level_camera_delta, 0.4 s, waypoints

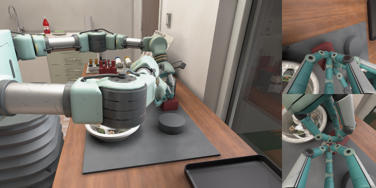R 92 361 760, 32 72 61, 60 35 -72, 7, tips 0 -10 147, 10 6 147, -10 6 148. L 134 357 786, 24 85 -47, 37 -53 -76, 0, tips 0 7 147, 7 -3 146, -7 -3 146. Base. Camera 425, 1 41 91, 100 -2 0

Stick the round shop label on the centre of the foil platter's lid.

R500500500500501500493t500513494i484491491m517490490 L500519499500500501500t500496498i495502498m504501499 B500500499
